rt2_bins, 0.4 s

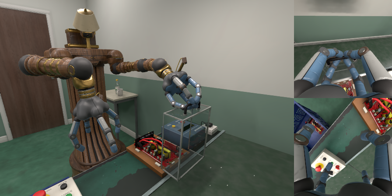R 891 -342 189, 7 10 -99, 100 0 7, 195, tips 0 -118 175, 85 0 179, 0 122 172, -70 0 179. L 1134 -51 327, 85 -23 -48, 19 -71 68, 17, tips 0 16 174, 14 2 172, 5 -20 176, -17 -2 175. Camera 1421 -556 500, -72 65 -26, 67 74 -2

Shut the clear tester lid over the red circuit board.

0 127 128 129 128 128 128 0 128 128 128 128 128 128 128 128 128 128 128 128 70 128 132 129 132 129 255 128 128 128 129 127 128 129 126 129 127 129 129
